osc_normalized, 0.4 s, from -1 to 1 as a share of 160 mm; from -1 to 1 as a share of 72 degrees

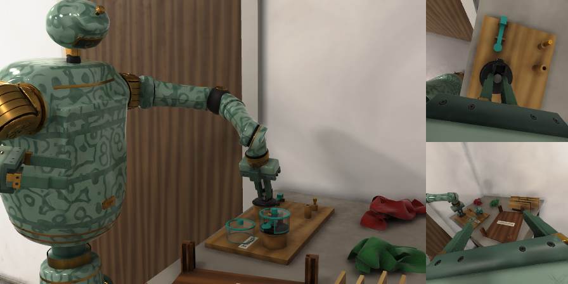R 318 -367 319, 79 57 -20, 58 -81 -4, 110. L 509 300 92, 5 37 -93, 99 -13 0, 16. Base. Camera 891 -1030 544, -37 90 -20, 93 38 -2

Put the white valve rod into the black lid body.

[0.000, 0.000, 0.000, 0.000, 0.000, 0.000, -1.00, 0.001, 0.000, -0.035, 0.000, 0.000, 0.000, 0.81, 0.000, 0.000, 0.000]
